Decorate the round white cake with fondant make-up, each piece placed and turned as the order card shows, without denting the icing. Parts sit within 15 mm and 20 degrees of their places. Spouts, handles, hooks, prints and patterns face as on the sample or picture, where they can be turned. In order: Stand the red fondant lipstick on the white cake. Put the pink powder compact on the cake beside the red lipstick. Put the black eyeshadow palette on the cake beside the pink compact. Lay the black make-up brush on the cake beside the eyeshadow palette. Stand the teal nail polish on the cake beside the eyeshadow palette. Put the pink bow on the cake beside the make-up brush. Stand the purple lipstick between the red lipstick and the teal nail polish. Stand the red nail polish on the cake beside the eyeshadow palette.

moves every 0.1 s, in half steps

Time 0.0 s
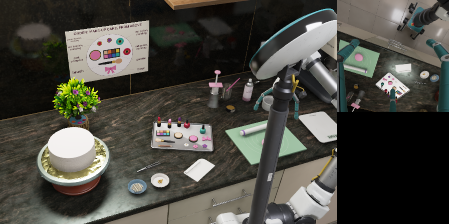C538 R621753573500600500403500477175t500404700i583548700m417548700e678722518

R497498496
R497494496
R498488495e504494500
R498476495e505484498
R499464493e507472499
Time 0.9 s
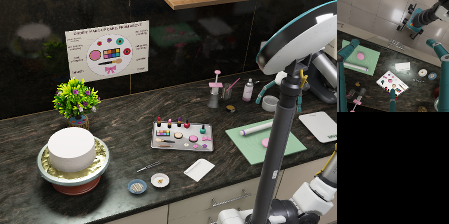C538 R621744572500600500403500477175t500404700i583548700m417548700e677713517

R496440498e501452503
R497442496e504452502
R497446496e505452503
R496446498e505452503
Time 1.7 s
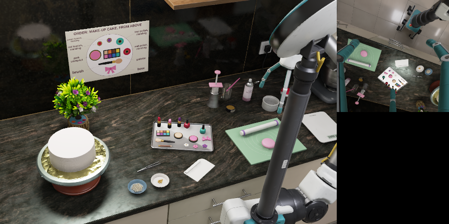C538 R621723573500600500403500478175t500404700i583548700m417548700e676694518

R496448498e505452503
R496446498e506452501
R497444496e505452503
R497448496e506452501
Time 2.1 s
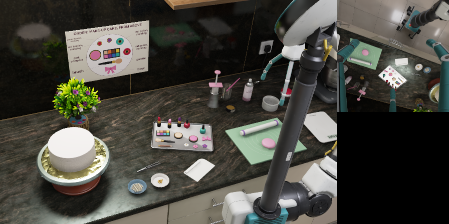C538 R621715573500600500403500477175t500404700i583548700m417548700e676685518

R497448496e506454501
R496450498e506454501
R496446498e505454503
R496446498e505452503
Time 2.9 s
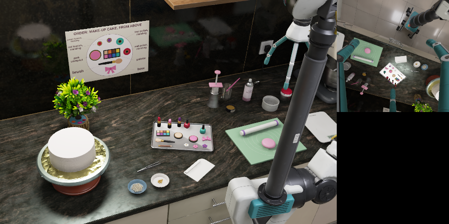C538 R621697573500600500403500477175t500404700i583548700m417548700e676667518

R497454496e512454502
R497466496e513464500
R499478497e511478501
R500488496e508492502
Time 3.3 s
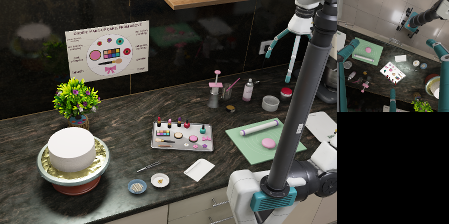C538 R621689573500600500403500477175t500404700i583548700m417548700e677659518

hold
hold
hold
R496496495 B500500502
B501501507
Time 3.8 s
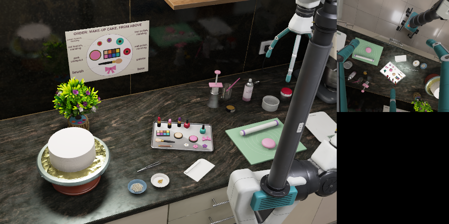C538 R621689573500600500403500477175t500404700i583548700m417548700e677659519

B502502515
B503504523
B504505531
B505506538
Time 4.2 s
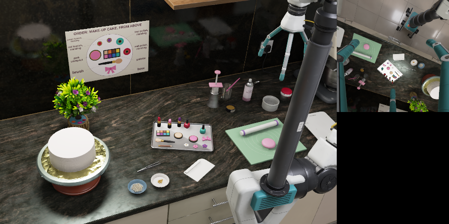C538 R613689576500600500404500471175t500404700i583548700m417548700e672659525

B506507545
B506508551
B507508557
B508509563
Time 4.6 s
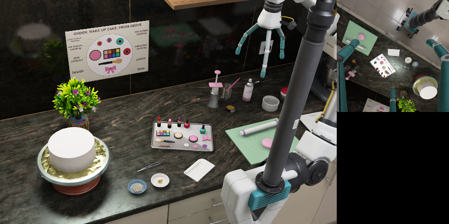C538 R592689580500600500410500457175t500404700i583548700m417548700e658659538

B509510568
B509511573
B509512577
B509513580
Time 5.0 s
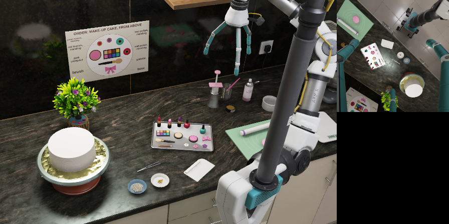C538 R563689581500600500421500439175t500404700i583548700m417548700e636659554

B510513582
B510513584
B510513585
B510513585
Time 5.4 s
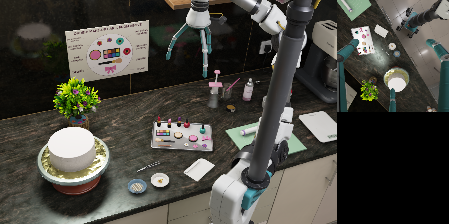C538 R533689574500600500436500424175t500404700i583548700m417548700e607659565

B510513585
B510513584
B510513583
B510512580
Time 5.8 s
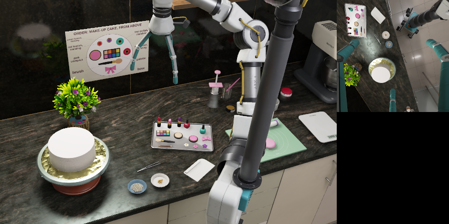C538 R498689558500600500459500409175t500404700i583548700m417548700e576659569

B509512577
B509511573
B508510569
B508509564
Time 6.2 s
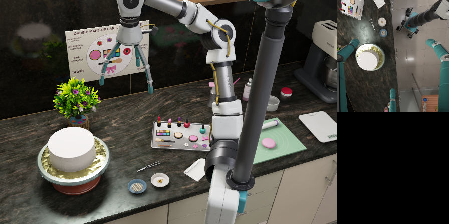C538 R475689538500600500480500402175t500404700i583548700m417548700e548659566

B507509558
B507508552
B506507546
B505506539
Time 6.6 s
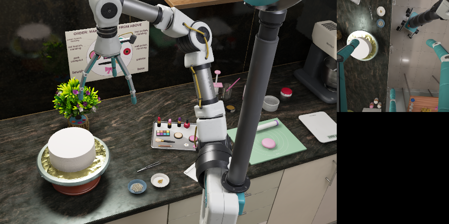C538 R461689521500600500496500400175t500404700i583548700m417548700e529659561

B504505532
B503504524
B502502517
B501501509
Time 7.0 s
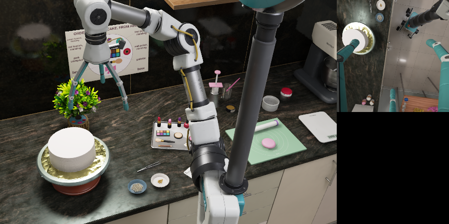C538 R456689512500600500503500400175t500404700i583548700m417548700e520659557

B501497503
B504488499
B507480499
B507480500
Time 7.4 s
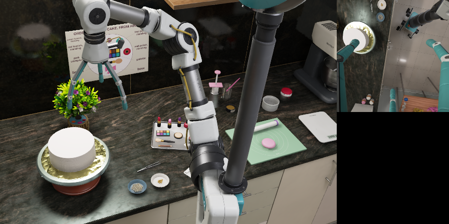C538 R454688513500600501504501400175t500404700i583548700m417548700e518659561

hold
hold
hold
hold
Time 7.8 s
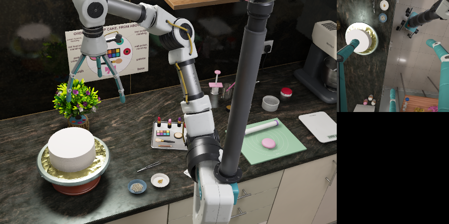C538 R452689521500600499504499400175t500404700i583548700m417548700e516659563

hold
hold
hold
hold
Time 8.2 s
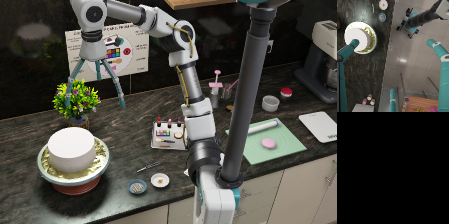C538 R452688516500600500504500400175t500404700i583548700m417548700e516659562

hold
hold
hold
hold
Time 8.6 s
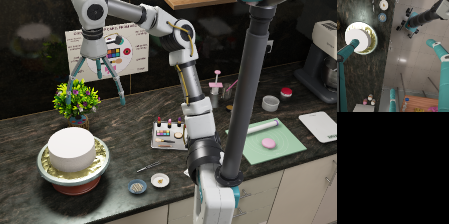C538 R452689519500600500504500400175t500404700i583548700m417548700e516659564

R507502504500498500500t500504500i497498500m503498500
R512508520500496500500t500509500i492495500m508495500
R518518542500492500500t500512500i490494500m510494500
R523528558500490500500t500511500i490495500m510495500
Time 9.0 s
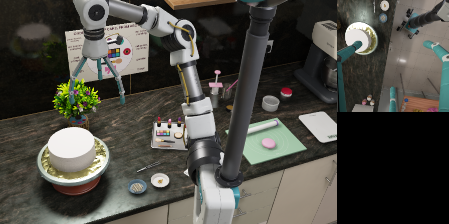C538 R453690521500600500506500400160t500413700i575543700m425543700e518660566

R529542577500488500500t500511500i490495500m510495500
R533554591500486500500t500511500i490495500m510495500
R535562599500482500500t500511500i491494500m509494500
R536568601500478500500t500511500i491494500m509494500
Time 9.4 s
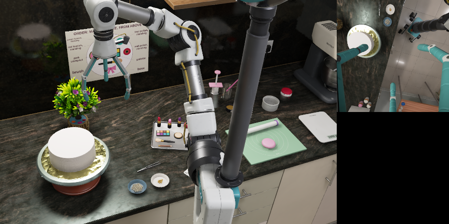C538 R458699537500600499515499401131t500428700i562536700m438536700e524669580

R536572601500476500500t500511500i491494500m509494500e547578585
R535576599502476501500t500511500i490495500m510495500e552576576
R536578597503478499500t500511500i490495500m510495500e556578569
R537578595503478499500t500511500i490494500m510494500e556580565
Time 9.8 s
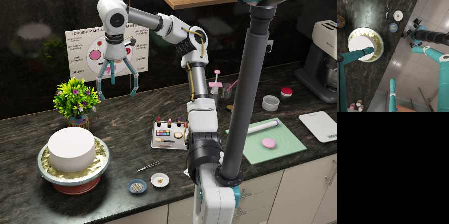C538 R464713556500600499529499404103t500443700i550529700m450529700e533682594

R534580596501478498500t500511500i490494500m510494500e557582558
R533582595500476500500t500512500i490494500m510494500e557584554
R534584593502476501500t500512500i490494500m510494500e558586548
R534584593502478501500t500512500i490494500m510494500e558586540
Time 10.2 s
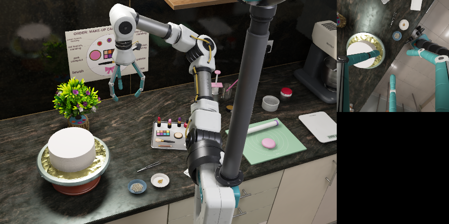C538 R470728573500600499542499409073t500458700i538522700m462522700e544696603

R534584592503478499500t500512500i489494500m511494500e557584533
R533584591503478499500t500513500i489494500m511494500e564566521
R531584590503476499500t500513500i489494500m511494500e578532504
R531586590503476499500t500506500i495497500m505497500e592496486
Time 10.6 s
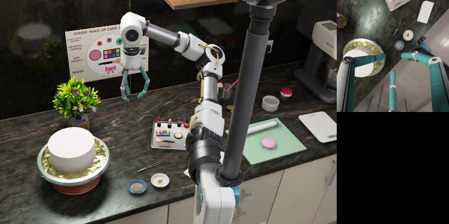C538 R475742588500600499553499415045t500473700i526515700m474515700e555707607

R534586592500478500500t500504500i495497500m505497500e589474473
R534588592500478500500t500504499i496497499m504497499e575486479
R534588592502478501500t500510497i489493496m511493496
R532590592502478501500t500501499i498499499m502499499
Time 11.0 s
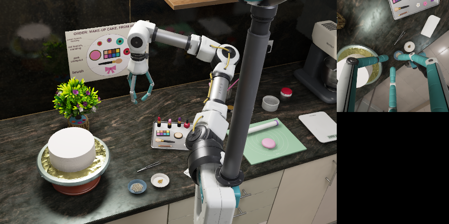C538 R481759606500600499566499425024t500483699i517509698m483509698e568705604

R532590592503478499500t500496501i502501501m498501501
R531590590503478499500
R529590589502476501500
R529590589502476501500
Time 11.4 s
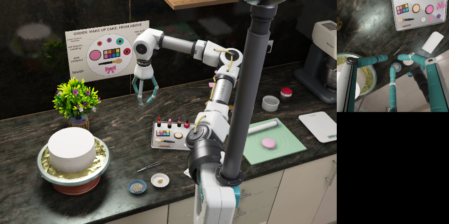C538 R486776623500600499576499434029t500479699i518510699m482510699e574709604

R529590589502478501500
R529590589502478501500
R530592587503478499500
R530592587503476499500e485536515
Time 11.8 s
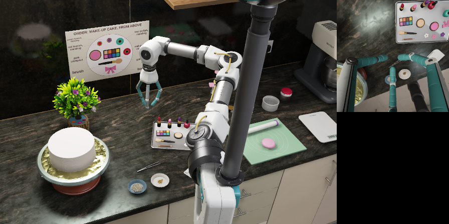C538 R492793640500600499584499446029t500479699i518510699m482510699e574713605

R528592586502476501500e482544517
R528592586502478501500
R528592586502478501500
R528592586503478499500
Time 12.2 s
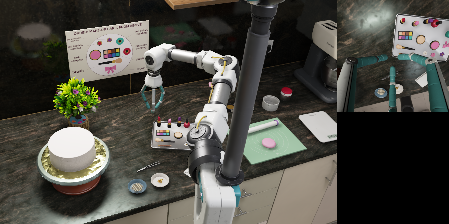C538 R496807653500600499590500456029t500479699i518510699m482510699e571720607

R528592586502476501500
R528592586502478501500
R527588581502480501500
R524580572503482499500
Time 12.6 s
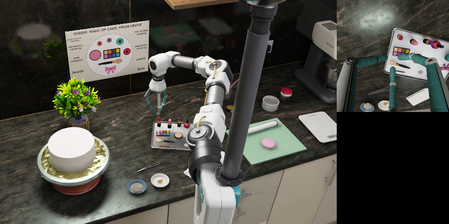C538 R501824669500600499595500469029t500479699i518510699m482510699e564727610

R520568559503484499500
R515554547502486501500
R511536533502490501500
R509522521502492501500
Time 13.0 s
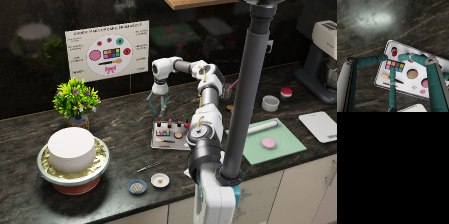C538 R505838681500600499598500479029t500479699i518510699m482510699e556733612

R504510509
hold
R502498496
hold
hold
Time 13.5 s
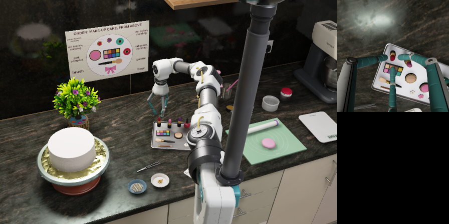C538 R505839683500600500598500481029t500479699i518510699m482510699e555735613

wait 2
R503494490
hold
R503494490
hold
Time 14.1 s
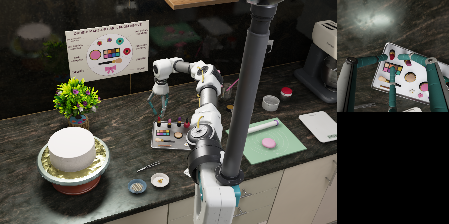C538 R506839683500600500598500481029t500479699i518510699m482510699e556734612

hold
hold
R501506494
R500516496
R497530496
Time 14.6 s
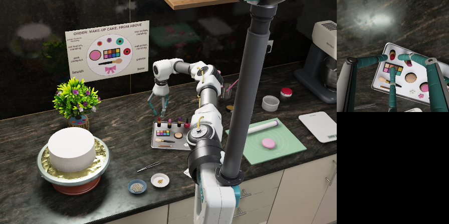C538 R506840682500600500598500481029t500479699i518510699m482510699e555734613

R496540498
R499540497
R501536494
R503526495
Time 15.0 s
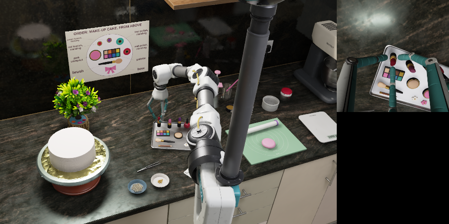C538 R505848683500600499598500481029t500479699i518510699m482510699e551737613

R502518492
R501508494
hold
hold
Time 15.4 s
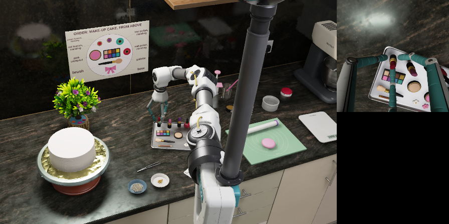C538 R505851683500600500598500481029t500479699i518510699m482510699e550738613

hold
Rt500506500i495498500m505498500
Rt500510500i491495500m509495500
Rt500504499i495497499m505497499
Rt500501500i499500500m501500500
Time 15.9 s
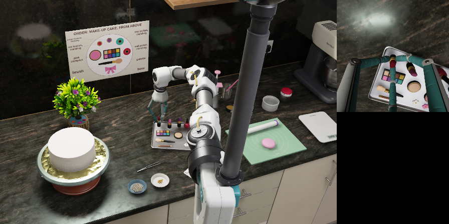C538 R505851683500600500598500481016t500485699i513507699m487507699e550738613

Rt500503499i497498499m503498499
R502496492t500506499i494497499m506497499
hold
R502492492m505497498
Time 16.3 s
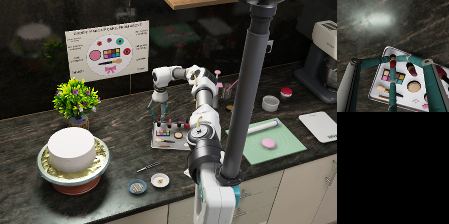C538 R505851683500600500598500481014t500487699i512507700m488507700e550738613

R502486492t500503499i495497498
R502476492
R500464491
R499450490e509498500
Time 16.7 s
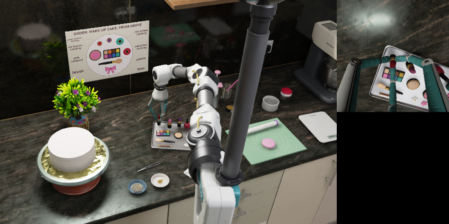C538 R505847683500600500598500481013t500487699i511506699m488507699e551737613

R487438482e513496498
R473428470
R452424454i497499499
R437420443
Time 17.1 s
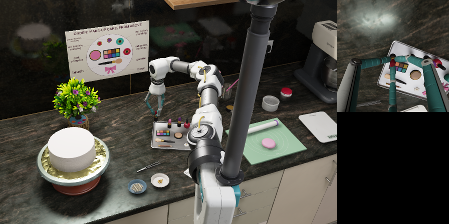C538 R499835678500600500598500481011t500488699i510506699m489506699e556734612

R424420434
R417422430
R412424427
R409426425
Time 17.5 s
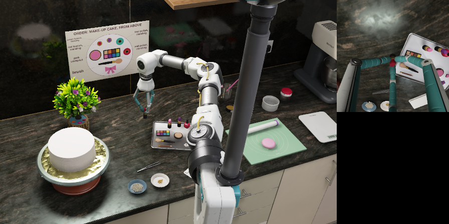C538 R485821667500600500598500481011t500488699i510506699m489506699e556730612

R407430424
R407432424
R408434423
R408434423
